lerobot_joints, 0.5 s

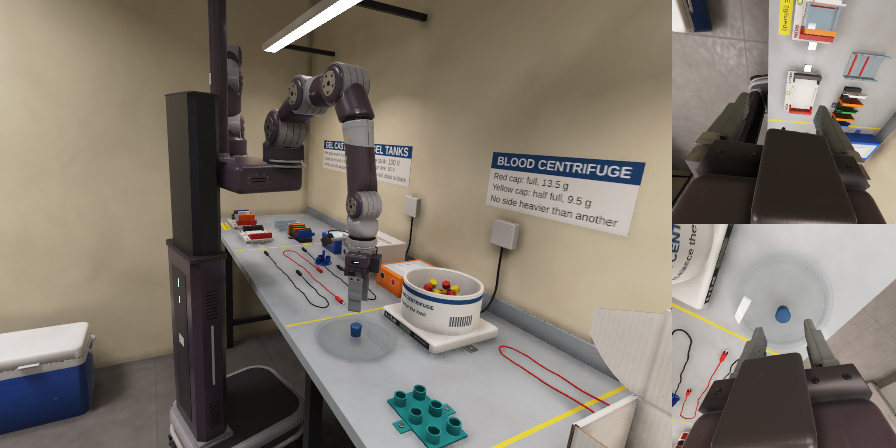R joints 97 58 15 93 0 12 -38, 9 -584 101, 0 -2 -100, -86 -51 1, 55. L joints 62 3 34 118 0 26 8, 191 432 297, 0 -1 -100, 94 -34 0, 94. Torso joints 862. Base. Camera -557 -1127 464, 65 73 -23, 75 -66 5
{"right_j1.pos": 97.3, "right_j2.pos": 58.2, "right_j3.pos": 15.4, "right_j4.pos": 93.0, "right_j5.pos": 0.2, "right_j6.pos": 12.4, "right_j7.pos": -38.4, "right_grip.pos": 59, "left_j1.pos": 61.8, "left_j2.pos": 3.2, "left_j3.pos": 33.7, "left_j4.pos": 117.8, "left_j5.pos": 0.1, "left_j6.pos": 25.7, "left_j7.pos": 8.4, "left_grip.pos": 100, "t1.pos": 861.6, "forward.pos": 0.0, "left.pos": 0.0, "turn_left.pos": 0.0}

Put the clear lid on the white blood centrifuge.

{"right_j1.pos": 97.3, "right_j2.pos": 60.4, "right_j3.pos": 15.4, "right_j4.pos": 91.1, "right_j5.pos": -0.1, "right_j6.pos": 12.6, "right_j7.pos": -34.2, "right_grip.pos": 59, "left_j1.pos": 61.8, "left_j2.pos": 3.2, "left_j3.pos": 33.7, "left_j4.pos": 117.8, "left_j5.pos": 0.0, "left_j6.pos": 25.6, "left_j7.pos": 8.5, "left_grip.pos": 100, "t1.pos": 861.6, "forward.pos": 0.0, "left.pos": 0.0, "turn_left.pos": 0.0}
